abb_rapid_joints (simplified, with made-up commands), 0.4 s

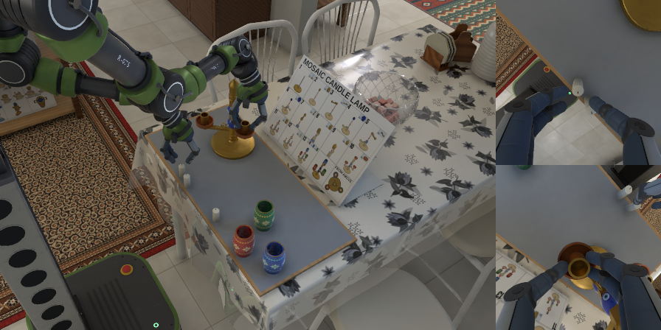R joints -27 29 54 -34 -79 -107, 580 -23 945, -18 -2 -98, -72 68 12, 22, tips 0 -22 146, 12 18 147, -12 17 147. L joints -30 -12 89 15 -39 156, 380 27 857, 1 0 -100, 70 -71 0, 29, tips 0 23 146, 12 -23 147, -12 -23 147. Torso joints 825. Base. Camera -29 -922 1892, 40 57 -72, 84 -54 3
T_ROB_R: MoveAbsJ [-27.1,28.6,54.1,-34.0,-78.9,-107.4], v10, fine, tool0;
T_ROB_R: g_MoveTo 22.2;
T_ROB_R: Set_thumb [0.0,-21.8,145.6];
T_ROB_R: Set_index [11.5,18.5,146.9];
T_ROB_R: Set_middle [-11.5,16.6,146.7];
T_ROB_L: MoveAbsJ [-30.3,-11.8,89.2,15.2,-39.0,156.2], v10, fine, tool0;
T_ROB_L: g_MoveTo 28.8;
T_ROB_L: Set_thumb [0.0,23.3,145.6];
T_ROB_L: Set_index [11.5,-22.6,146.9];
T_ROB_L: Set_middle [-11.5,-22.6,146.8];
Set_torso [824.9];
Set_base [0.0,0.0,0.0];

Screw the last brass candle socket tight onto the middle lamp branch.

T_ROB_R: MoveAbsJ [-24.6,36.3,40.9,-27.6,-96.6,-68.6], v150, fine, tool0;
T_ROB_R: g_MoveTo 3.6;
T_ROB_R: Set_thumb [0.0,-11.1,142.6];
T_ROB_R: Set_index [11.5,9.8,144.5];
T_ROB_R: Set_middle [-11.5,11.7,144.7];
T_ROB_L: MoveAbsJ [-30.2,-11.9,89.2,15.3,-39.1,156.2], v10, fine, tool0;
T_ROB_L: g_MoveTo 29.0;
T_ROB_L: Set_thumb [0.0,23.1,145.7];
T_ROB_L: Set_index [11.5,-22.5,147.0];
T_ROB_L: Set_middle [-11.5,-22.0,147.2];
